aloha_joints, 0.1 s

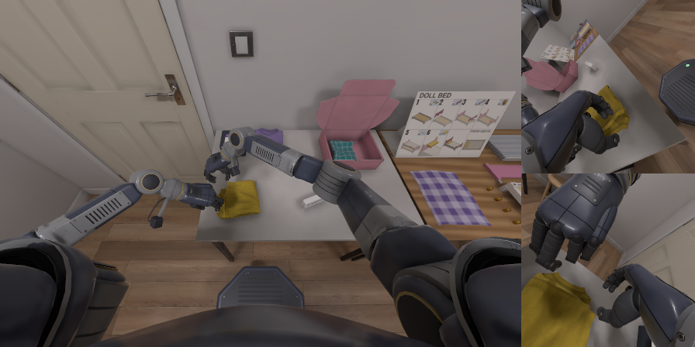R joints -9 60 -68 46 80 -59 -51, 493 164 869, 1 -3 -100, -5 100 -3, 36, tips 15 21 124, 24 73 125, 6 73 125, -10 40 66, -21 39 60. L joints 79 64 -112 104 93 -53 -71, 368 187 870, 12 -2 -99, -4 100 -2, 37, tips 15 -21 124, 24 -73 125, 6 -73 126, -10 -40 66, -21 -39 59. Torso joints 636. Base. Head 0 56. Camera 105 2 1485, 56 0 -83, 0 -100 0
[1.375, 1.116, -1.950, 1.811, 1.615, -0.927, -1.238, 0.38, 0.015, -0.021, 0.124, 0.024, -0.073, 0.125, 0.006, -0.073, 0.126, -0.010, -0.040, 0.066, -0.021, -0.039, 0.059, -0.157, 1.049, -1.186, 0.810, 1.404, -1.021, -0.884, 0.38, 0.015, 0.021, 0.124, 0.024, 0.073, 0.125, 0.006, 0.073, 0.125, -0.010, 0.040, 0.066, -0.021, 0.039, 0.060, 0.636, 0.000, 0.000, 0.000, 0.000, 0.978]

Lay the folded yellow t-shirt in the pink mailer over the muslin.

[1.369, 1.100, -1.948, 1.799, 1.624, -0.925, -1.236, 0.38, 0.015, -0.021, 0.124, 0.024, -0.073, 0.125, 0.006, -0.073, 0.126, -0.010, -0.040, 0.067, -0.021, -0.039, 0.059, -0.149, 1.042, -1.190, 0.820, 1.401, -1.027, -0.886, 0.38, 0.015, 0.021, 0.124, 0.024, 0.073, 0.125, 0.006, 0.073, 0.125, -0.010, 0.040, 0.066, -0.021, 0.040, 0.059, 0.636, 0.000, 0.000, 0.000, 0.000, 0.978]
